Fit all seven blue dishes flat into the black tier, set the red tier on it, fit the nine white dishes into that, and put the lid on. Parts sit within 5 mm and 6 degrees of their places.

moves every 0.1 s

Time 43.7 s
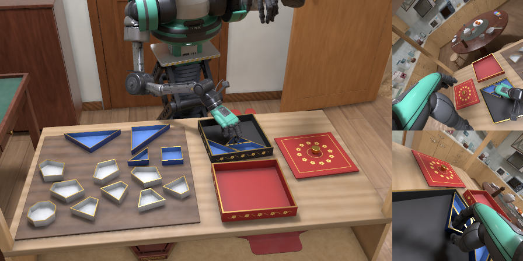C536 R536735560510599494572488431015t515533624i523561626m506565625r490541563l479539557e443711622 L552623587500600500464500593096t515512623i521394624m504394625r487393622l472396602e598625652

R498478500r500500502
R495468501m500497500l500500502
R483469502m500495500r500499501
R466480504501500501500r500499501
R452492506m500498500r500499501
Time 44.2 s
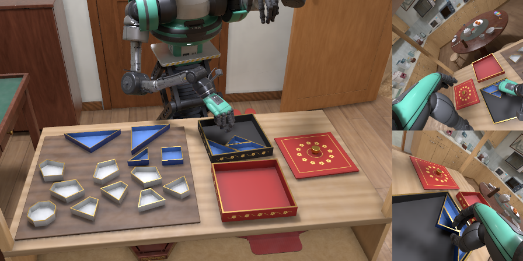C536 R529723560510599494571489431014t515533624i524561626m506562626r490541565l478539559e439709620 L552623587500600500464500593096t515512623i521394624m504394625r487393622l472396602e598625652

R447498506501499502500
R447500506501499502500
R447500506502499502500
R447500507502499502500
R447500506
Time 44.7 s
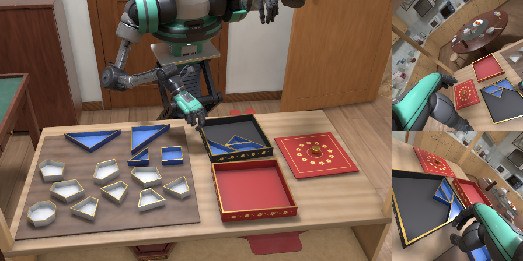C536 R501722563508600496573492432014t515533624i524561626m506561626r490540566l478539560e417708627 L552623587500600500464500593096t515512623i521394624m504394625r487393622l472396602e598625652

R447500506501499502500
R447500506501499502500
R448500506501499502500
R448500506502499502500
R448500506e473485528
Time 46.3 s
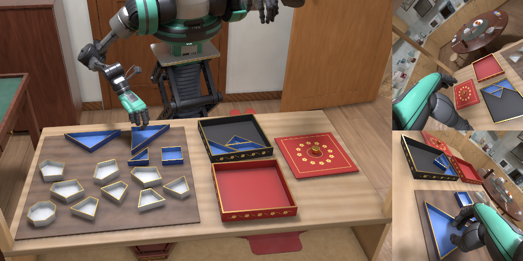C536 R448725569502600499574498433014t515533624i524561626m506561626r490540566l478539560e389696655 L552623587500600500464500593096t515512623i521394624m504394625r487393622l472396602e598625652

R500510500500499500500
R500518500
R499521500
R500518500500500501500
R500512500
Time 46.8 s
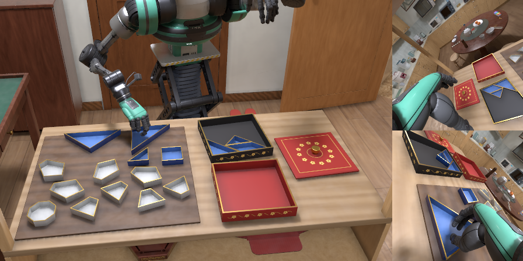C536 R448734569501600500575499434014t515533624i524561626m506561626r490540566l478539560e390697656 L552623587500600500464500593096t515512623i521394624m504394625r487393622l472396602e598625652

hold
hold
hold
Rt500490501i498509500m498493500
R500500500t500474500i497511500m498483491
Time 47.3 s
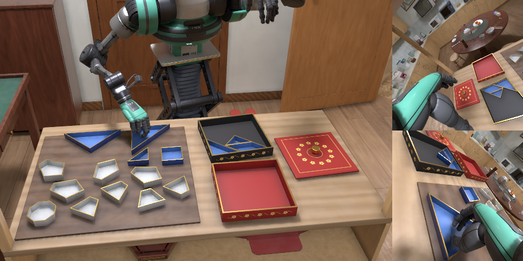C536 R448735569501600499575499434020t515527625i522566626m505557626r490540566l478539560e390697657 L552623587500600500464500593096t515512623i521394624m504394625r487393622l472396602e598625652

Rt500472500i497519502m499483491
Ri499519501m501485490
Ri500519500m501490491
Rt500494500i500515499m500494493
Rt499492499i500515498m500497494
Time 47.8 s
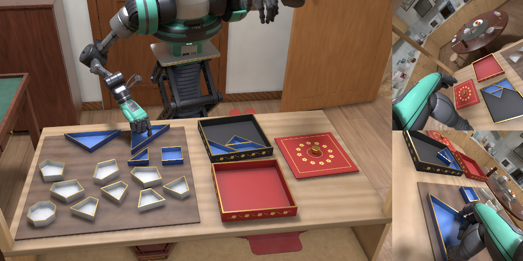C536 R448735569501600500575499434040t515507625i520587627m505536610r490540566l478539560e390697657 L552623587500600500464500593096t515512623i521394624m504394625r487393622l472396602e598625652

Ri500519496m500498494
Rt499489498i501519496m500498494
Rt499484497i501519496m500499494
Rt499480497i502519496m500499494
Rt500479497m500499494
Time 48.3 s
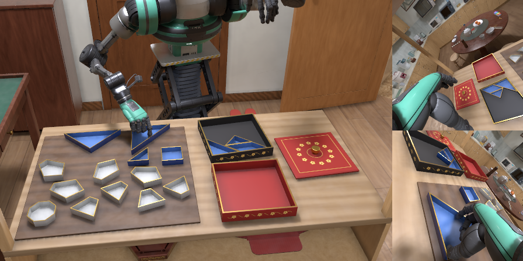C536 R448735569500600500575499434038t515508624i520588627m505534600r490540566l478539560e390697656 L552623587500600500464500593096t515512623i521394624m504394625r487393622l472396602e598625652

hold
R500499500
R500496500500500499500
R500491500
R500485500
R500478501
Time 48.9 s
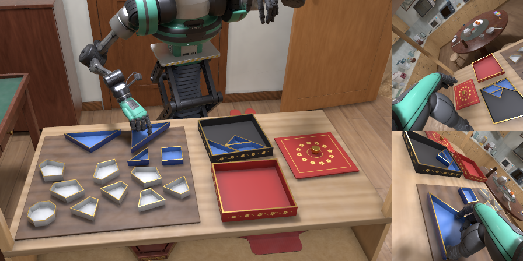C536 R448732569501600500575499434038t516508625i521588627m505533597r490540566l478539560e389697656 L552623587500600500464500593096t515512623i521394624m504394625r487393622l472396602e598625652

R500473501
R500472500
R500475500
R501484500
hold
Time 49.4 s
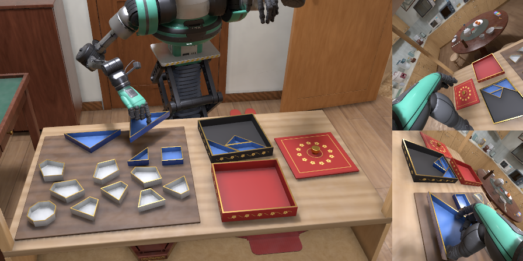C536 R448720569501600499575499434038t517508625i521588627m505533597r490540566l478539560e388695652 L552623587500600500464500593096t515512623i521394624m504394625r487393622l472396602e598625652

hold
hold
R508499500500498500500
R518499500500496500500
R529499500500493500500
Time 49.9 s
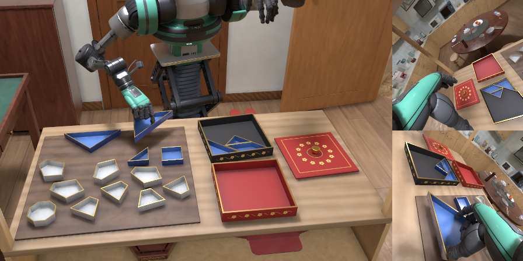C536 R453720569501600500577499437038t517508625i521588627m505533597r490540566l478539560e388694650 L552623587500600500464500593096t515512623i521394624m504394625r487393622l472396602e598625652

R539499500500490500500
R548499499500488500500
R553499499500488500500e517505461
R555499499499487499500e526510462
R556499499500487499500e533513464
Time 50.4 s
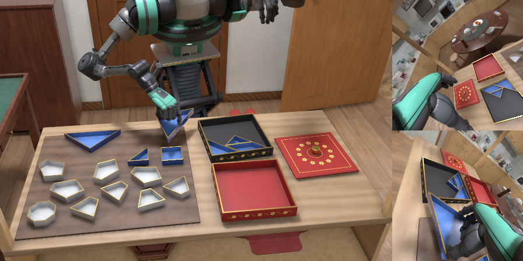C536 R476720569500600500588500453038t517508625i521588627m505533597r490540566l478539560e394695632 L552623587500600500464500593096t515512623i521394624m504394625r487393622l472396602e598625652

R557498499500487499500e538513466
R557498500500486499500
R557498500499486499500
R557498499499486499500
R557499499499487499500
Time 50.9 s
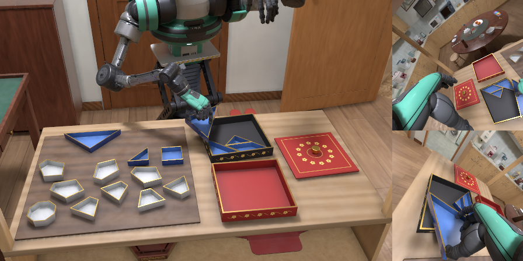C536 R508720568500600500598500478038t517508625i521588627m505533597r490540566l478539560e416700615 L552623587500600500464500593096t515512623i521394624m504394625r487393622l472396602e598625652

R557499499500487499500
R557498500500487499500
R557498500500486499500
R557498499499486499500
R556499499499487499500
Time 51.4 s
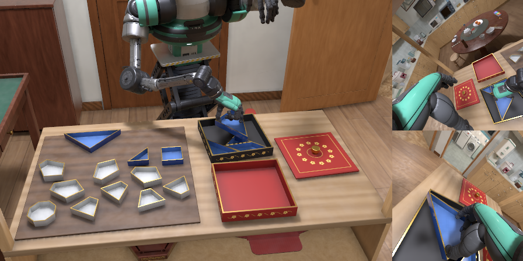C536 R537720568500600501600500502038t517508625i521588627m505533597r490540566l478539560e442698605 L552623587500600500464500593096t515512623i521394624m504394625r487393622l472396602e598625652

R550500500500489499500
R542502500500490498500e534483490
R527506500500494498500e520487493
R514509499499497499500
R505507501
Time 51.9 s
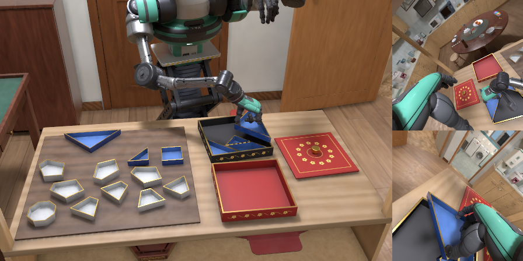C536 R552723568500600500599500514038t517508625i521588627m505533597r490540566l478539560e457691601 L552623587500600500464500593096t515512623i521394624m504394625r487393622l472396602e598625652

hold
hold
hold
R500502500499499500500
R500505500498498500500
R500508501
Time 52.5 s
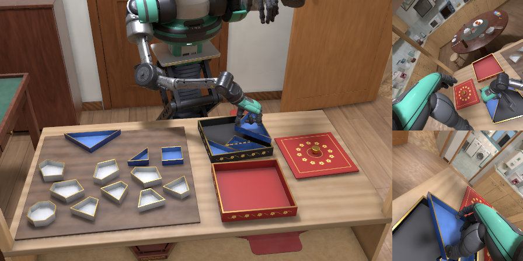C536 R552724568501600499599500515038t517508625i521588627m505533597r490540566l478539560e457691602 L552623587500600500464500593096t515512623i521394624m504394625r487393622l472396602e598625652

R499510501
R499512501
R500513500
R500513500
R500513500
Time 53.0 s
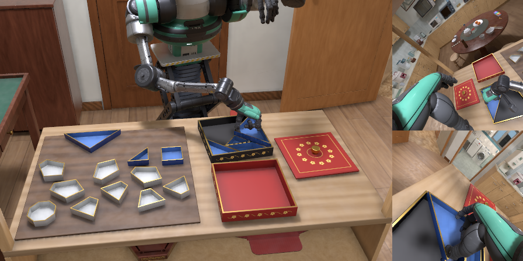C536 R552731568501600498599500516038t517508625i521588627m505533597r490540566l478539560e457693603 L552623587500600500464500593096t515512623i521394624m504394625r487393622l472396602e598625652

R501510501
R501507501
R501503501
R500502501
hold
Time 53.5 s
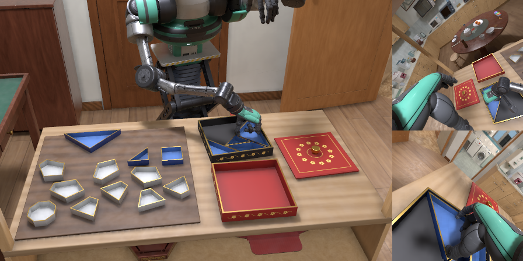C536 R553735568501600498599500516038t517508625i521588627m505533597r490540566l478539560e457694604 L552623587500600500464500593096t515512623i521394624m504394625r487393622l472396602e598625652

hold
hold
R500498500t498499500i503504498m501527528
Rt498504500i503499498
R500497500t498505500i502497499
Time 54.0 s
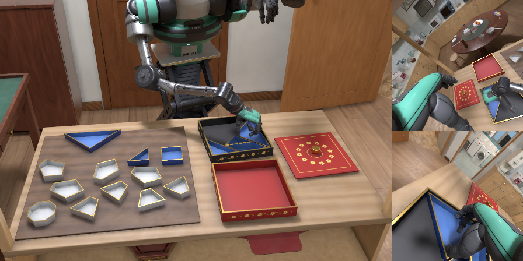C536 R552735568501600498599499516047t516509625i523587626m506553621r490540566l478539560e457694604 L552623587500600500464500593096t515512623i521394624m504394625r487393622l472396602e598625652

R500497500t499506499i501492499
R500492500t500508500i500489500
R499485500t500510500i500489500
R495475500500498500500t500512500i500488500
R487469500500496500500t500512500i500487500
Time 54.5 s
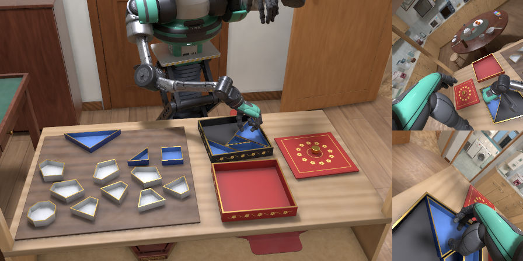C536 R551727568501600498598499518026t515524625i524570626m506560625r490540566l478539560e457693603 L552623587500600500464500593096t515512623i521394624m504394625r487393622l472396602e598625652

R470475499500492500500t500506500i500493500
R454488497500488500500t501516495i499493498m500493497r500500499l501500499
R445498496501485501500t500502500i500497500m500501501r500500501l501500500
R444500496501484500500t500503499i500497499m500499500r500500501
R444501497501484500500t502516494i499490497m499493497r500500498l500500498
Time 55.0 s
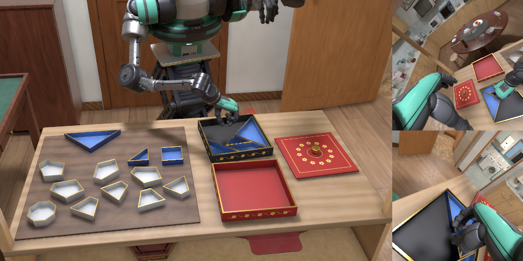C536 R530722567502600499593499537012t515534623i524562625m506559625r490540566l479539559e442693601 L552623587500600500464500593096t515512623i521394624m504394625r487393622l472396602e598625652

R444501497501484501500t500498500i500501500m500501500r499500500l500500501
R444500496501484501500t501508498i499496500m500497499r500500499l500500499
R444500496501484501500t499490504i501504502m501507503r500500501l500500501
R444501496501484501500
R444501496501484500500
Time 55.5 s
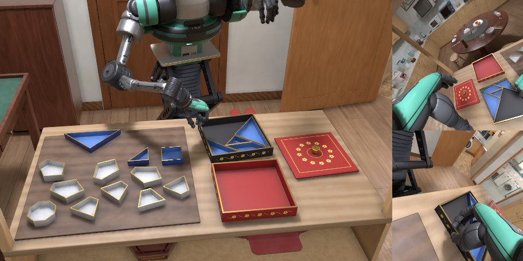C536 R499722564502600500577499564011t515534624i524560625m506560625r490540566l479539559e425691602 L552623587500600500464500593096t515512623i521394624m504394625r487393622l472396602e598625652

R444501497501484500500m500501500
R444501497501484501500e472488503
R444500496501485501500e470481501
R444500496501485501500e469475500
R444500496501484501500e470471500
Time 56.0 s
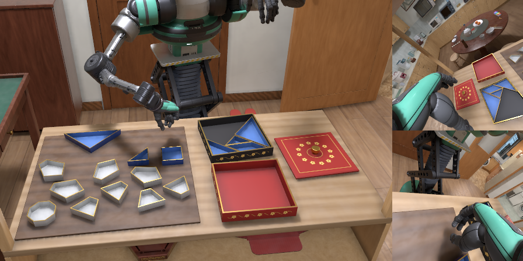C536 R470722562502600501557498582013t515533624i524561625m506561625r490540566l479539559e410683603 L552623587500600500464500593096t515512623i521394624m504394625r487393622l472396602e598625652

R445501497501484501500e473472501
R445500496500485501500e476474503
R445500496500485500500e480478504
R445500496501484500500e483479505
R445501497501484501500e485482505
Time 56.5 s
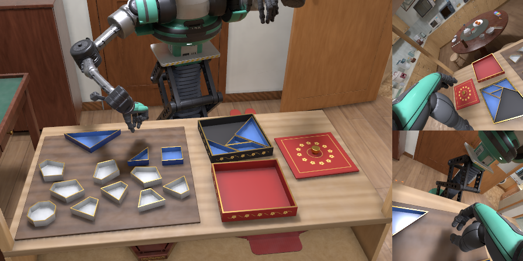C536 R444722560502600502534497594013t515533624i524561625m506561625r490540566l479539559e397670605 L552623587500600500464500593096t515512623i521394624m504394625r487393622l472396602e598625652

R445500497500485501500e486482505
R445500497500485501500e488483505
R445499496500484501500e489480505
R447500497500484501500e491480503
R452501497500486501500e493483502
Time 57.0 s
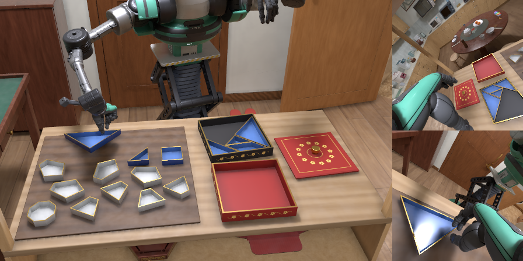C536 R413722558500600503505497600013t515533624i524561625m506561625r490540566l479539559e391660608 L552623587500600500464500593096t515512623i521394624m504394625r487393622l472396602e598625652

R461502497500489501500e495488503
R474506498500493501500e498495500
R486508499500495501500
R494506500
hold
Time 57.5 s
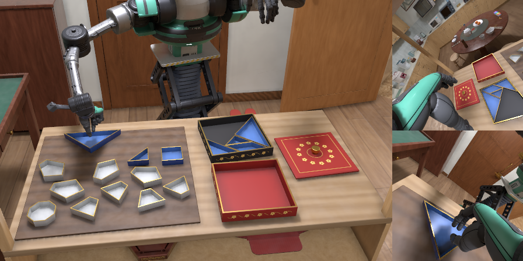C536 R403725558499600503495497600013t515533624i524561625m506561625r490540566l479539559e390657608 L552623587500600500464500593096t515512623i521394624m504394625r487393622l472396602e598626652

R500500500
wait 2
R501504500
R501510500
R500517500
R500521500
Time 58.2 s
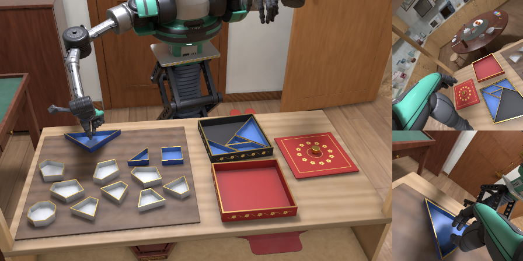C536 R403728557499600503495497600013t515533624i524561625m506561625r490540566l479539559e391659607 L552623587500600500464500593096t515512623i521394624m504394625r487393622l472396602e598625652

R500518500
R500512500
hold
R500501500
hold
hold
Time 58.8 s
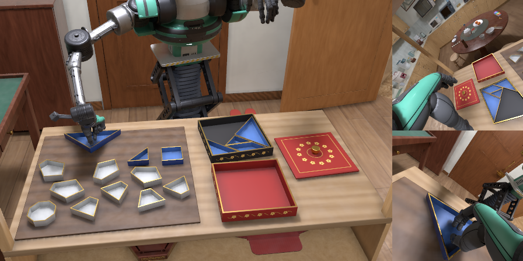C536 R403734557499600503495497600013t515533624i524561625m506561625r490540566l479539559e392661607 L552623587500600500464500593096t515512623i521394624m504394625r487393622l472396602e598625652

Rt500483500i497511500m498483491
Rt500470500i496516502
Ri497519502m500484490
Ri499519500m501489490
Rt500494499i500519499m501492491
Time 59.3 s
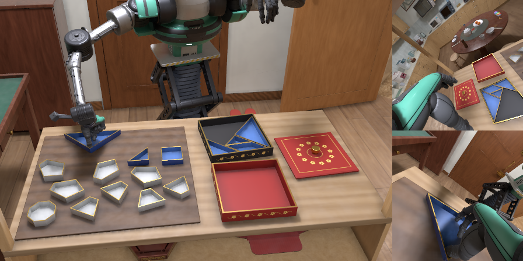C536 R403734557499600503495497600041t515505625i520583627m505540612r490540566l479539559e392661607 L552623587500600500464500593096t515512623i521394624m504394625r487393622l472396602e598625652

Rt500493499m500495493
R500500500501500500500t500492499i501515498m500498494
Rt500490498i501519496m500499494
Rt499486498m500499494
Rt498481498i501519496m500499494
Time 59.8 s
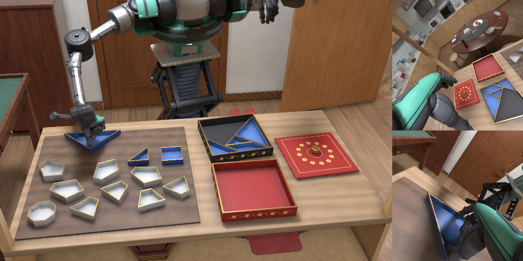C536 R403734557499600503495496600038t516508624i520588627m505534602r490540566l479539559e392661606 L552623587500600500464500593096t515512623i521394624m504394625r487393622l472396602e598625652

Rt498478498m500499494
Rt502481498m500500495
hold
R500499501
R500497501
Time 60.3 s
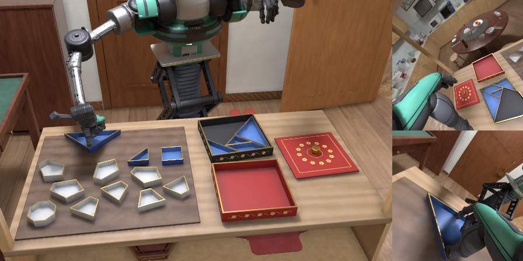C536 R403734557499600503495497600039t517507625i521588627m505534594r490540566l479539559e392661607 L552623587500600500464500593096t515512623i521394624m504394625r487393622l472396602e598626652

R500492500
R500485500
R500478501
R500474501
R500474500e496488502
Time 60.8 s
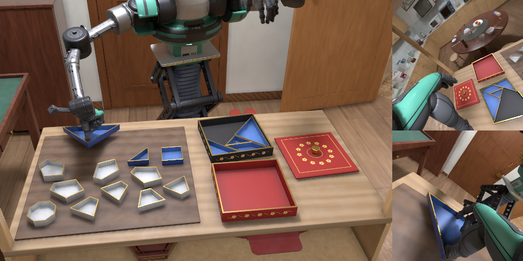C536 R403726558499600504495496600039t518507625i521588627m505534594r490540566l479539559e390658608 L552623587500600500464500593096t515512623i521394624m504394625r487393622l472396602e598625652

R501476500e497485501
R501485500e499489499
R500494501
hold
hold
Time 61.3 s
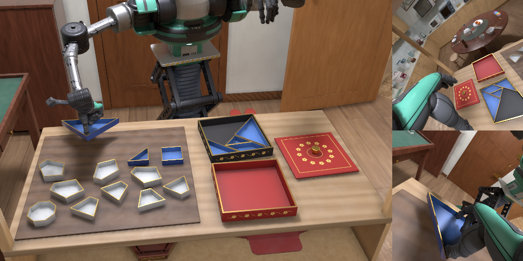C536 R403720558499600504495496600039t518507625i521588627m505534594r490540566l479539559e389654608 L552623587500600500464500593096t515512623i521394624m504394625r487393622l472396602e598625652

R509499501
R519499503
R532499505500499500500
R541499507
R550499509500499499500
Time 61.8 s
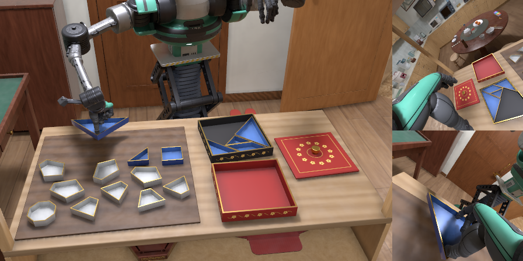C536 R415720559498600504494496600039t518507625i521588627m505534594r490540566l479539559e391655607 L552623587500600500464500593096t515512623i521394624m504394625r487393622l472396602e598625652

R556499509500499499500
R558499509500499500500
R559498510e519503484
R558498510500499500500
R558499509
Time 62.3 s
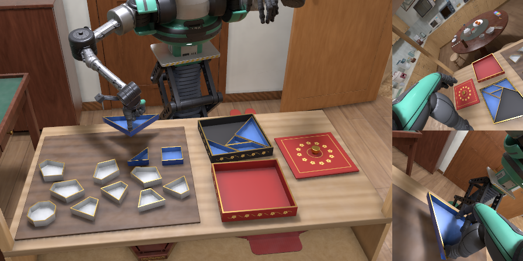C536 R441720564498600503493497600039t518507625i521588627m505534594r490540566l479539559e399657600 L552623587500600500464500593096t515512623i521394624m504394625r487393622l472396602e598625652

R558499509500499499500
R558499510500499499500
R558499510500499500500e534505483
R558499510500499500500e538504483
R558499509500499499500e540504485
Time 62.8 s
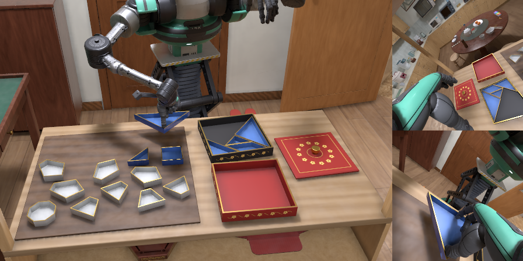C536 R474720569498600503490497599039t518507625i521588627m505534594r490540566l479539559e416661591 L552623587500600500464500593096t515512623i521394624m504394625r487393622l472396602e598625652

R558499509500498499500e542505488
R558499509e545505490
R558499510e548504492
R558499510500499500500e550503495
R558499509e552501499
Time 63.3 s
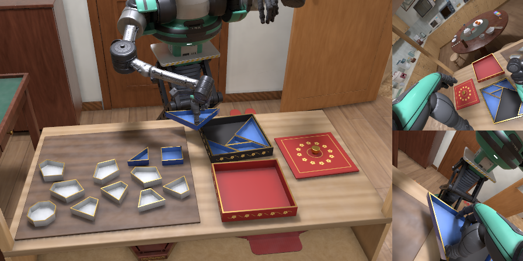C536 R502720574498600503488497599039t518507625i521588627m505534594r490540566l479539559e440663586 L552623587500600500464500593096t515512623i521394624m504394625r487393622l472396602e598625652

R558499509499499500500e554500503
R557498509499499499500e555498508
R551500509e552498511
R542501507499499499500
R527507504
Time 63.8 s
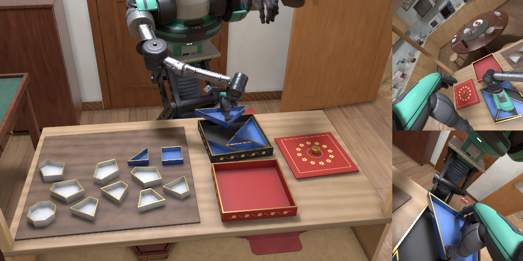C536 R532721579498600503487497599039t518507625i521588627m505534594r490540566l479539559e468663591 L552623587500600500464500593096t515512623i521394624m504394625r487393622l472396602e598625652

R514509501
R505507500
hold
hold
hold
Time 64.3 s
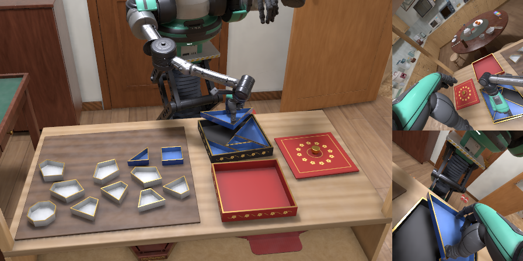C536 R536723579498600502486498599039t518507625i521588627m505534594r490540566l479539559e473663593 L552623587500600500464500593096t515512623i521394624m504394625r487393622l472396602e598625652

hold
hold
R499502501499498499500
R499505501499496499500
R499508501
R500509501
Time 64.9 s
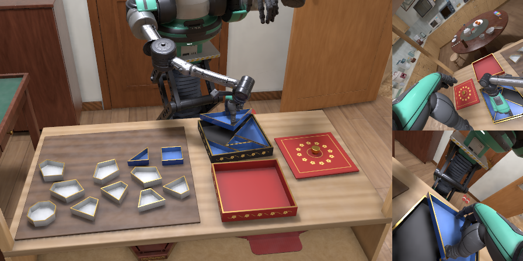C536 R536725580499600501483499598039t518507625i521588627m505534594r490540566l479539559e473664593 L552623587500600500464500593096t515512623i521394624m504394625r487393622l472396602e598625652

R500511501
R500513500
R500514500
R500513500
R500509501
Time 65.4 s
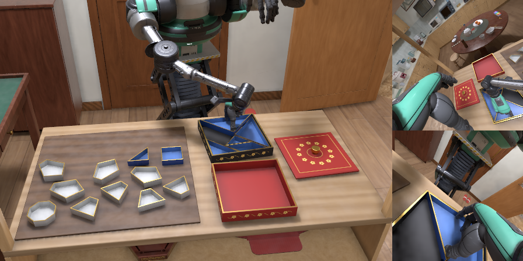C536 R536732580499600501483499598039t518507625i521588627m505534594r490540566l479539559e475667595 L552623587500600500464500593096t515512623i521394624m504394625r487393622l472396602e598625652

R501506502
R501504502
R500502501
hold
hold
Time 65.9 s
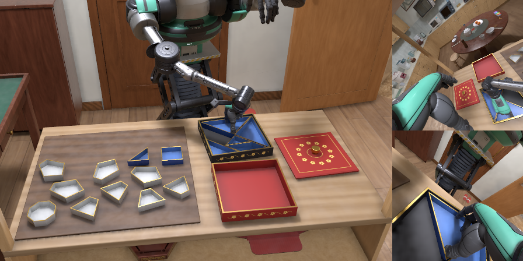C536 R536735580499600501483499598039t518507625i521588627m505534594r490540566l479539559e475668596 L552623587500600500464500593096t515512623i521394624m504394625r487393622l472396602e598625652

Rt497496499i503507498m500512519
Rt497502499i503502498m501527532
R500498500t497506499i502497498
R500496501t497508499i501492499m501515511
R500491501t499510500i501489500
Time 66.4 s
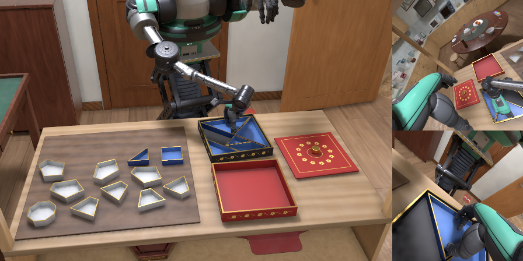C536 R536734580499600501483499598045t515513624i523584625m506560625r490540566l479539559e475668596 L552623587500600500464500593096t515512623i521394624m504394625r487393622l472396602e598625652

R499485500t500511500i500488500
R496476498500503500500t500512500i500488500
R492471496500508500500t500512500i500488500e478488487
R488477492500514500500t500510500i500489500
R484488490500518500500t500506498i500497499m500496498l500500499
